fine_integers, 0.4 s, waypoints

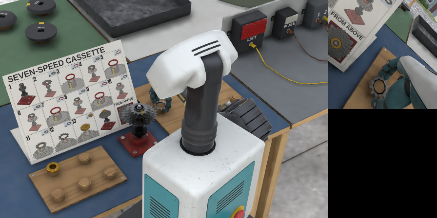R 571 -508 30, 2 0 -100, 99 -13 2, 48, tips 15 14 124, 24 78 125, 6 77 125, -10 40 63, -21 39 57. Base. Camera -472 590 1296, 52 -56 -65, -71 -70 3
57107,-50804,3040,23540,20642,238,4848,1460,1403,12416,2387,7767,12519,616,7736,12507,-1004,3986,6338,-2120,3923,5687,0,0,0

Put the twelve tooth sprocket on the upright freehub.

57107,-50804,4440,23614,20528,99,3372,1560,1903,12416,2370,7431,12473,617,7376,12450,-1004,4086,6138,-2120,4023,5487,30,49,-10
